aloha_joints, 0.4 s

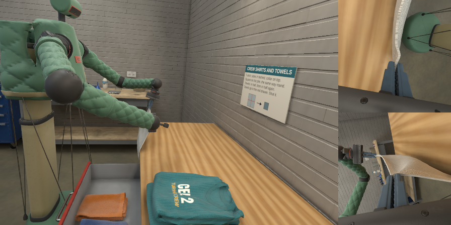R joints 57 66 -90 108 158 -37 159, 638 -216 998, 7 95 -30, 5 -31 -95, 2. L joints 45 46 -57 110 80 -98 -33, 643 198 1004, -27 -17 -95, -96 1 27, 3. Torso joints 873. Base. Camera 542 -1461 1387, 16 96 -24, 99 -14 7
[0.789, 0.810, -0.992, 1.923, 1.402, -1.715, -0.584, 0.03, 0.988, 1.147, -1.564, 1.881, 2.764, -0.641, 2.780, 0.02, 0.873, 0.000, 0.000, 0.000]

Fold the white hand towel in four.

[0.835, 0.716, -1.009, 1.704, 1.443, -1.771, -0.678, 0.02, 1.010, 1.050, -1.565, 1.717, 2.772, -0.725, 2.801, 0.00, 0.872, 0.000, 0.000, 0.000]
